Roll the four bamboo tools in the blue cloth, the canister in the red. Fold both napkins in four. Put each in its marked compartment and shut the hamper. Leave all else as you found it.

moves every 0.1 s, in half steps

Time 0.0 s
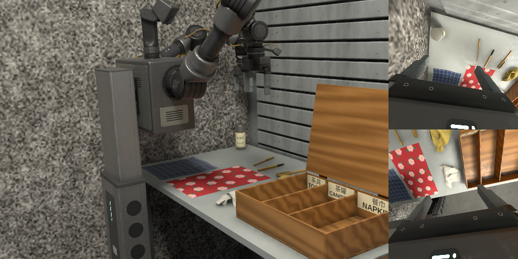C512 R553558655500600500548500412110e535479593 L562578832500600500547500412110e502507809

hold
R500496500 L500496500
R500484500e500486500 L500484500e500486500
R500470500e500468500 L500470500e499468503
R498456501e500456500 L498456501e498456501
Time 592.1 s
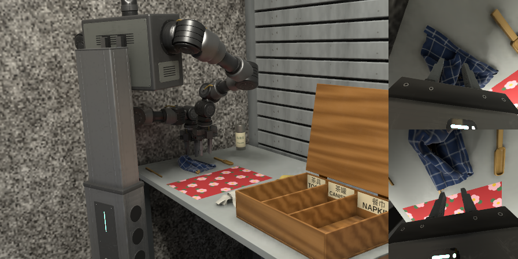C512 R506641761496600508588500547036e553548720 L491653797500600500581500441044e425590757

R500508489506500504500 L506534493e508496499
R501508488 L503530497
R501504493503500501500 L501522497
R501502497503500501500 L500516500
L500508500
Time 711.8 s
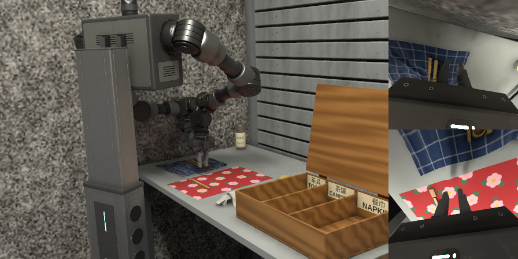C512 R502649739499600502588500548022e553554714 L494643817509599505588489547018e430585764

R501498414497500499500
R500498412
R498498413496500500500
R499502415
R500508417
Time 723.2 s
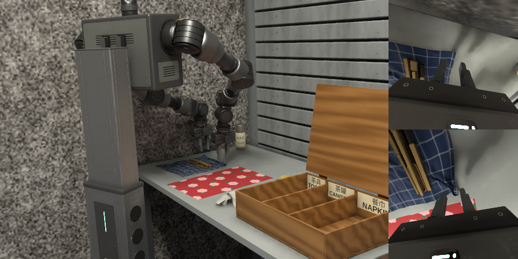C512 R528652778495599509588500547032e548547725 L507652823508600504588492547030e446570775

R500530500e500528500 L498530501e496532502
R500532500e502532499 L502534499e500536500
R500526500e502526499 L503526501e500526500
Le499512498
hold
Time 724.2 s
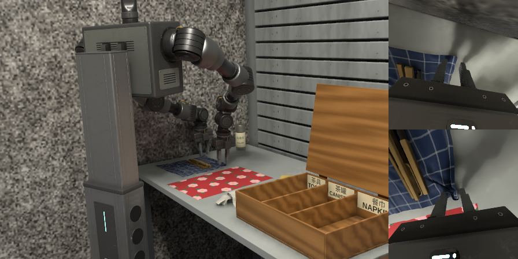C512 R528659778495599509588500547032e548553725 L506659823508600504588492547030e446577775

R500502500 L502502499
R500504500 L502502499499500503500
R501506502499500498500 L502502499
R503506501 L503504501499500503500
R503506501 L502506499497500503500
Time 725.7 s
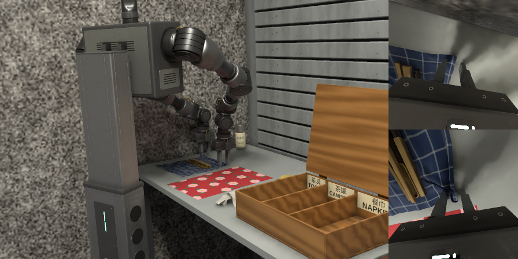C512 R528661778496600508588500548032e545554726 L507660823503600501588497547030e452565782

Le499500498
Le499500498
Le499500498
Le500498500
Le498500501
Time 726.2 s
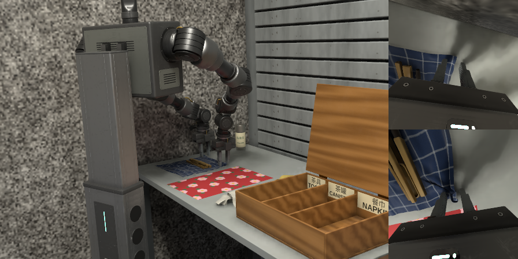C512 R528661778496600508588500548032e545554726 L507660823503600501588497547030e453565782

Le498500501
R500500500500500500468
hold
hold
hold
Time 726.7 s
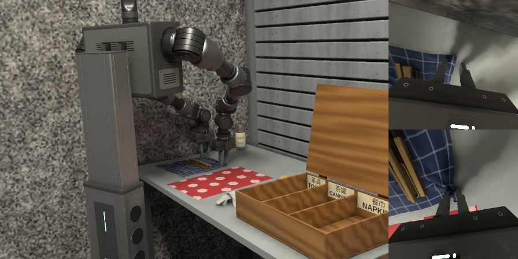C512 R528661778496600508588500548009e545554726 L507660823503600501588497547030e452565783

hold
hold
hold
hold
hold
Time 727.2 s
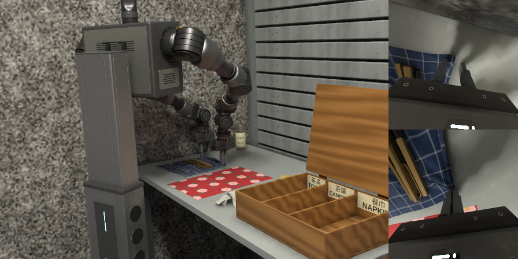C512 R528660779496600508588500548003e545554726 L507660823503600501588497547030e452565783

hold
L500502500
L499504498
hold
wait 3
L500502500
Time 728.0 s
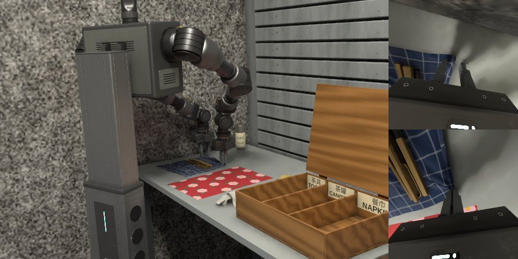C512 R528660778496600508588500548003e545554726 L507661823503600501588497547030e453564783

L498504501
hold
L500500500
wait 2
L500502500500500500470
hold
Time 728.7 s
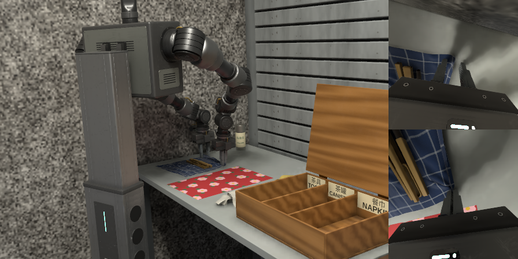C512 R528660778496600508588500548003e546554726 L507661823503600501588497547030e453564783

L497500499
L497500497
L495502498
L494504496
L495504498
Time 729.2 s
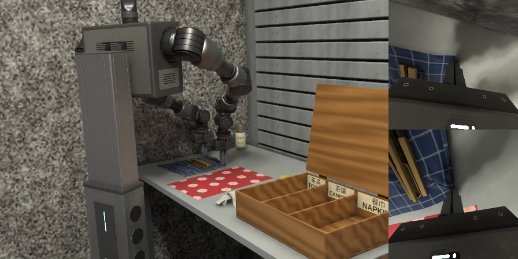C512 R528660778496600508588500548003e545554726 L506661822503600501588497547002e449570780

L495506498
L495506498
L494506496
L492506497
L491506495
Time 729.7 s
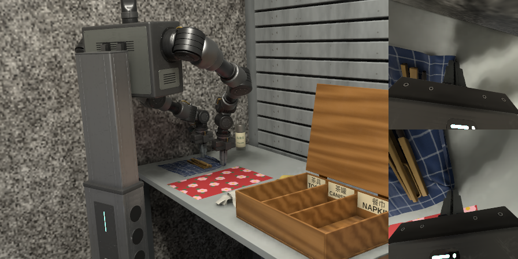C512 R528660778496600508588500548003e545554726 L505661822503600502588496547002e447573779

L492506497
hold
L495506498
hold
hold
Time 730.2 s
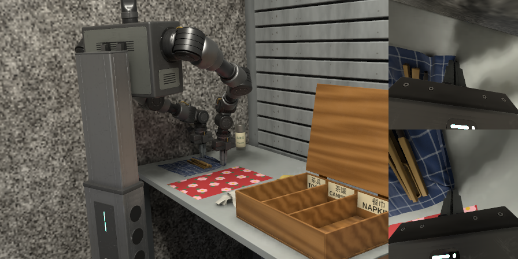C512 R528660778496600508588500548003e545554726 L504661821503600502588496547002e446576777

hold
R500502500
R499498498 L497502499
R498494496 L495496498
R497492497502502499500 L495492498
R494490496 L497488497
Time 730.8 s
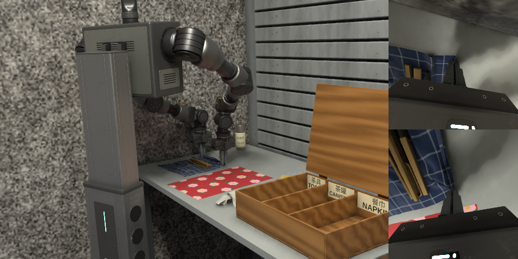C512 R528659778496600508588499548002e547554725 L504661821503600501588497547002e444578776

R496490495 L497488497
R496488495502500499500 L497488499
R497490497 L497488497
R497490497 L497490497
R495490498 L497490497501498502500
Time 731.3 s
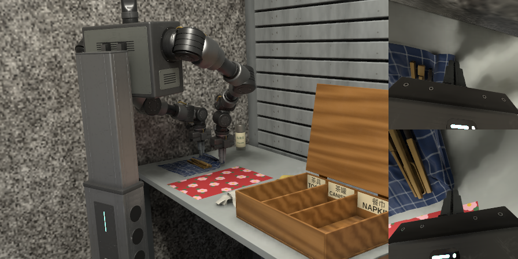C512 R527657777497599510588498547002e549552724 L503658820503600501588497547002e442580774

R494488496 L495488498
R494490496 L494488496
R494490496 L494490496
R494490496 L494490496498500501500
R494490496 L495490498
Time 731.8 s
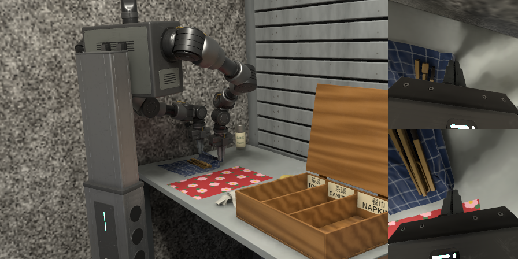C512 R525654776497599510588498547002e551551724 L502655820502600502588497548002e440583773

R494492496 L494492496499500503500
R494492496499500503500 L492492497
R493490494 L492490497
R493490494 L491490495
R491492495 L491492495499500503500
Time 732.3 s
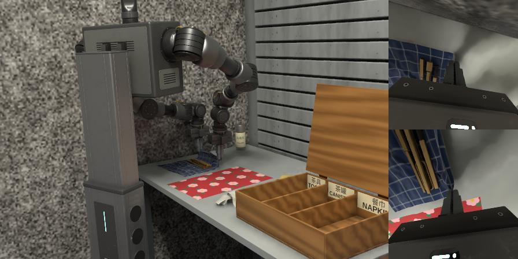C512 R524651775496599510588499547002e552550723 L500652819501600501588498548002e438585772

R491492495499500503500 L492492497
R492492497 L492490497
R492492497 L491492495498500501500
R491494495498500501500 L490494493
R490494493 L491494495499500503500
